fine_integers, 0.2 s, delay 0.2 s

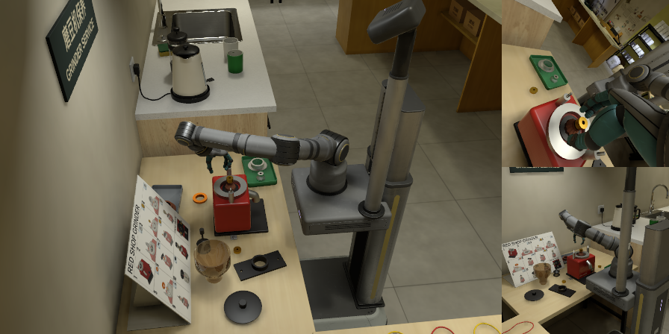R 452 -6 240, 1 0 -100, -93 -36 -1, 40, tips 13 13 105, 20 66 105, 5 66 105. Base. Camera 433 1270 1252, -6 -78 -62, -100 8 -1
45187,-593,23993,-25882,17678,-159,4012,1292,1302,10485,1994,6589,10545,523,6559,10542,0,0,0

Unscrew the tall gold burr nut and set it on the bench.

41216,330,24001,-19981,24188,-5,4059,1304,1267,10487,1993,6609,10547,521,6578,10546,18,-11,-2
